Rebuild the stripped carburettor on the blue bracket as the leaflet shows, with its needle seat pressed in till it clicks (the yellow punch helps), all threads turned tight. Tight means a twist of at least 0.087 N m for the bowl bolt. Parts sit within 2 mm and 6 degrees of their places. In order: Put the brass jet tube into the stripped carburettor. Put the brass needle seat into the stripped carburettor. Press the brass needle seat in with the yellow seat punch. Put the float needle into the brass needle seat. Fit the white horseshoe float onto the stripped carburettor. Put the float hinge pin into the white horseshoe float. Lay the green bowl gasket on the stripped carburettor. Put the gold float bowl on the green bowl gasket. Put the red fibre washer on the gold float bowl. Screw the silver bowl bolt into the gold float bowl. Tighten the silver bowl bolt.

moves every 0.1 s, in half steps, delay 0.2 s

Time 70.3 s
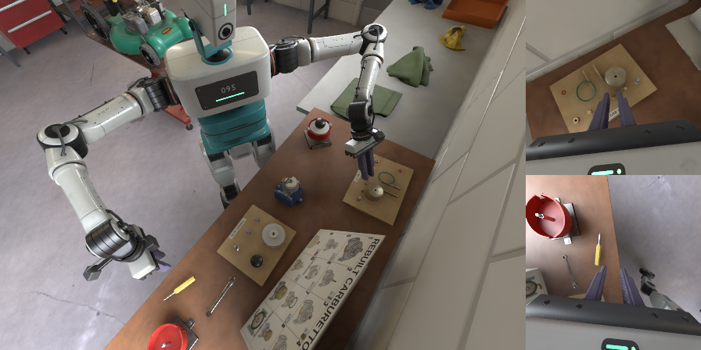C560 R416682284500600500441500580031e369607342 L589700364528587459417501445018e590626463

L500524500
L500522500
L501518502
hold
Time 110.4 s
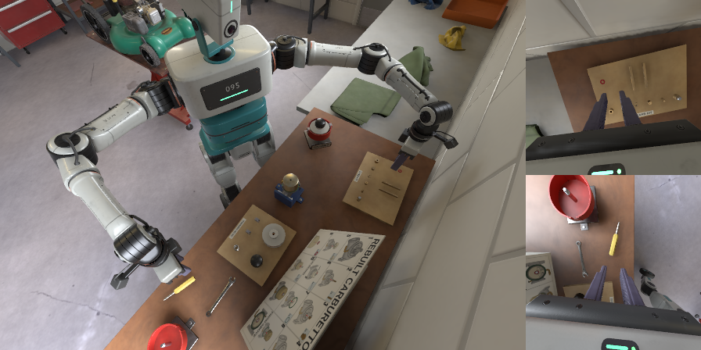C560 R432682281500600500433500574031e379607334 L619699376499600500441499419029e589632445

L511532499
L500514496
L499504498
hold
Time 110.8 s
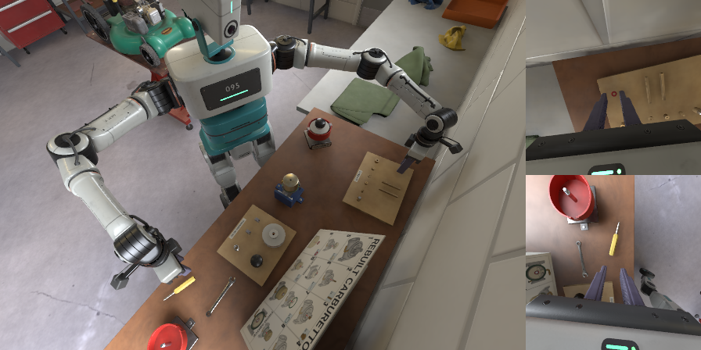C560 R432682281500600500433500574031e379607334 L626707378500600500441500419029e588634442

hold
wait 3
L500508500
L499516498
L499518498
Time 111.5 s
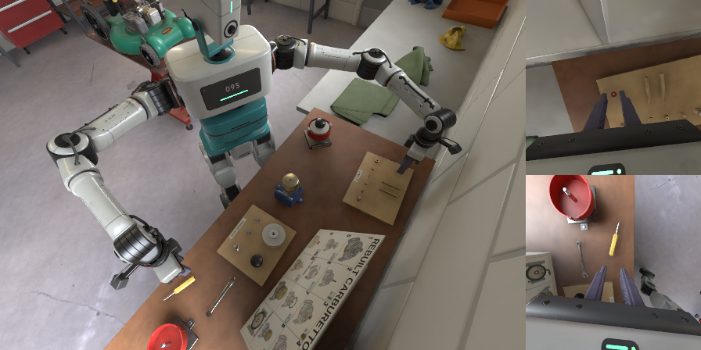C560 R432682281500600500433500574031e379607334 L626707377500600500441500419029e588634442

L501516497
hold
L500502500
L500502500500500500497
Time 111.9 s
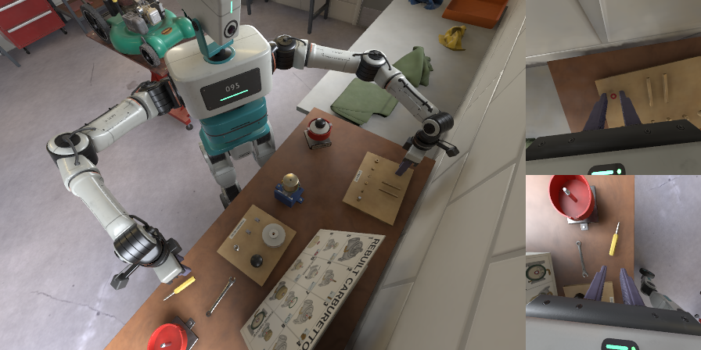C560 R432682281500600500433500574031e379607334 L626711377500600500441500419029e587636441

hold
hold
L500502500500500500497
hold
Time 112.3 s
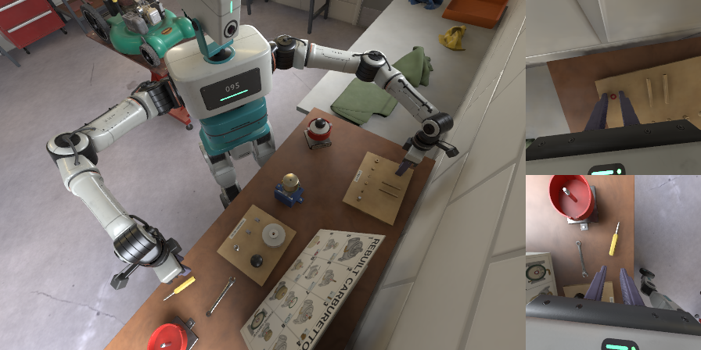C560 R432682281500600500433500574031e379607334 L626711377500600500441500419026e587636441

L500502500500500500497
hold
L500502500500500500497
hold
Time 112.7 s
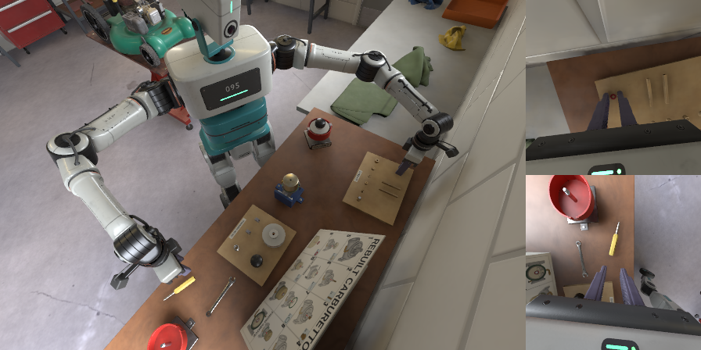C560 R432682281500600500433500574031e379607334 L626711377500600500441500419020e587636441

L500502500500500500497
hold
L500502500500500500497
hold
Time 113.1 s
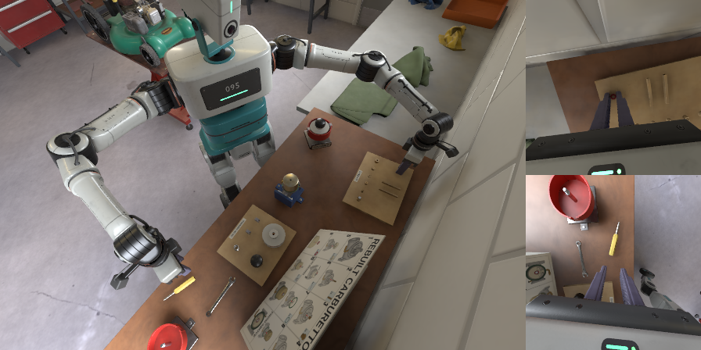C560 R432682281500600500433500574031e379607334 L626711377500600500441500419014e587636441

L500502500500500500497
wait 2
L500486500
L492470498
L461456492
L428452486
L401458480
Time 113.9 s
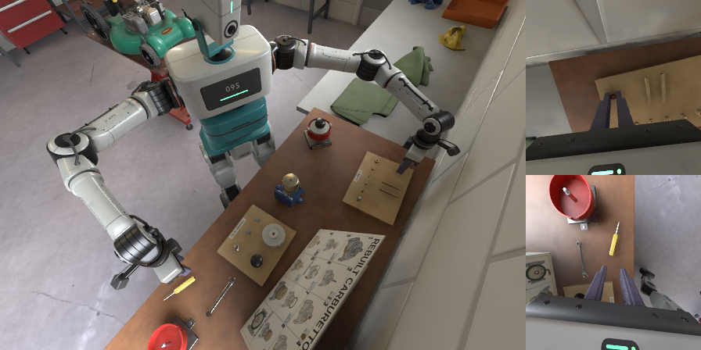C560 R432682281500600500433500574031e379607334 L625708377500600500441500419014e588635442

L386468478e502488512
L379474477e501488497
L376478476e499492489
L376478476e497492479
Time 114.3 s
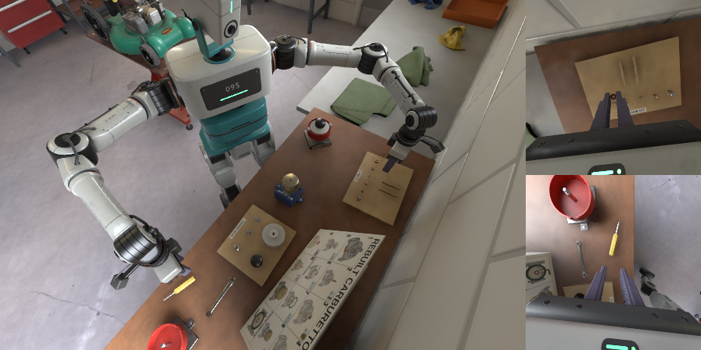C560 R432682281500600500433500574031e379607334 L605699373501600500441500419014e589632447

L377476478
L376474476
L378474475
L379472477
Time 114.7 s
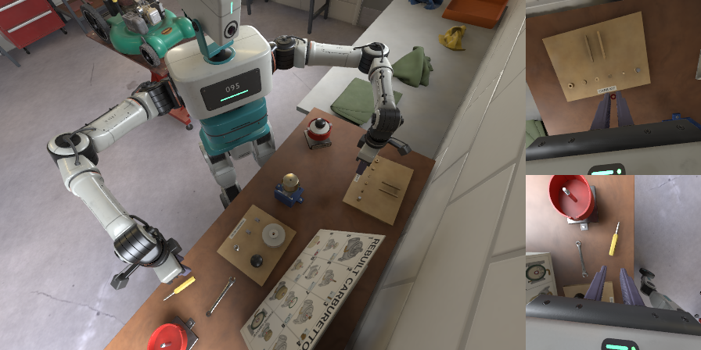C560 R432682281500600500433500574031e380608334 L578694368501600500441500419014e588630442

L380470479
L380470476e472482431
L380470476e465480426
L381474478e456480424
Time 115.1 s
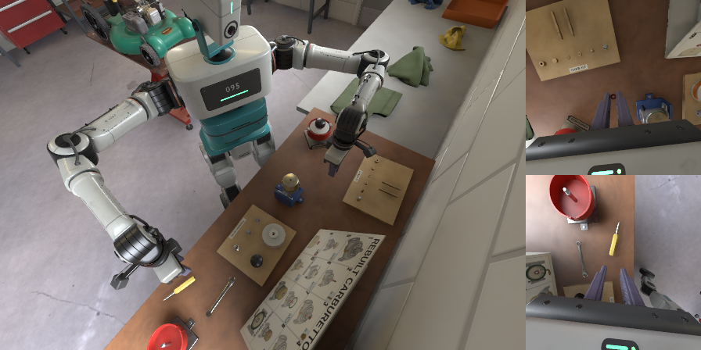C560 R432682281500600500433500574031e380608334 L551687363501600500441500419014e584629429

L389480478
L409494483
L433510488
L464522493
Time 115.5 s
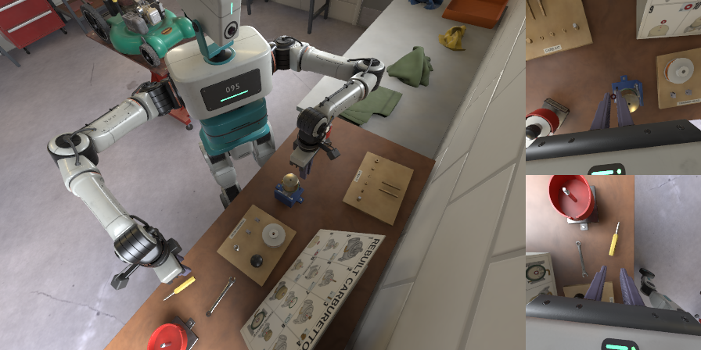C560 R432682281500600500433500574031e379608334 L525682358501600500441501419014e575624412

L487522498
L500514500
hold
hold
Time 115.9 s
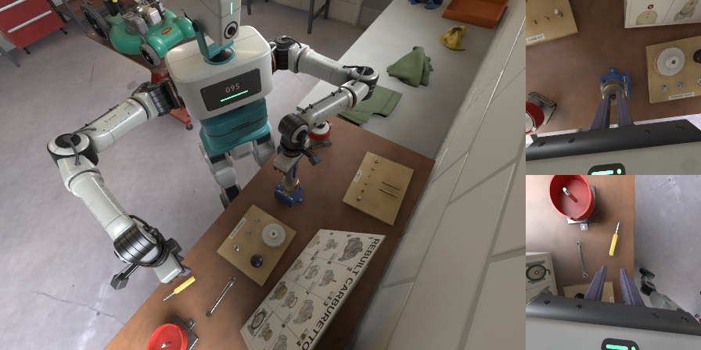C560 R432682281500600500433500574031e380608334 L515685356501600500441500419014e570626406

L500500500
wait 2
L497500499
L497502499
L499506498
L500510500
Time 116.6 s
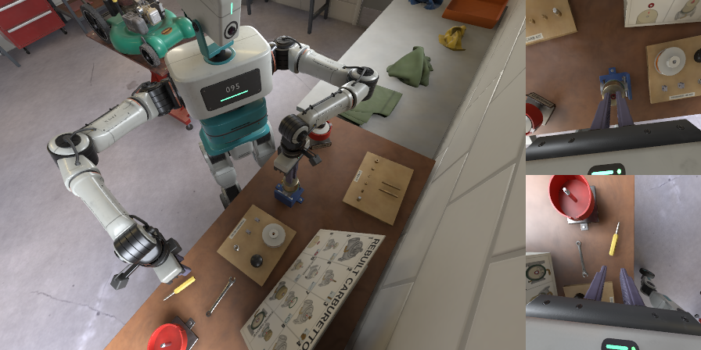C560 R432682281500600500433500574031e379608334 L515686356500600500441500419014e570626406

hold
L500502500
hold
hold
